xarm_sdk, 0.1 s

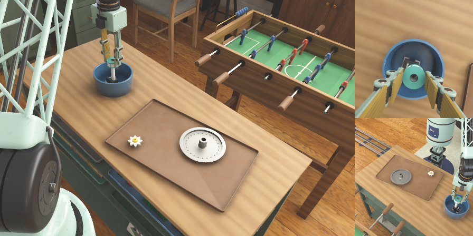R 691 598 154, 0 0 -100, 14 -99 0, 50. Camera -12 -365 932, 57 45 -69, 68 -73 8
arm.set_servo_cartesian([691.2, 598.3, 153.5, 179.8, 0.3, 7.9])
arm.set_gripper_position(240)

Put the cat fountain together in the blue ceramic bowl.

arm.set_servo_cartesian([691.1, 598.4, 132.5, 179.9, 0.0, 7.9])
arm.set_gripper_position(194)
